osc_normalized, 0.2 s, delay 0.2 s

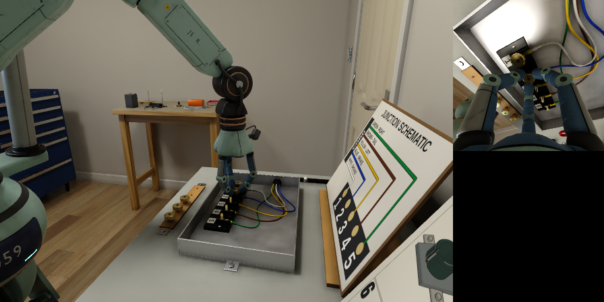R 463 278 38, 1 0 -100, 56 -83 0, 16, tips 0 -15 146, 15 7 146, -15 9 147. Base. Camera 622 -348 343, -26 91 -31, 96 26 -3

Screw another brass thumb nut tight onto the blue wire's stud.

[0.000, 0.000, 0.000, 0.000, 0.000, 0.000, 0.66, 0.000, -0.009, 0.000, 0.015, 0.007, 0.001, -0.013, 0.007, 0.001, 0.000, 0.000, 0.000]
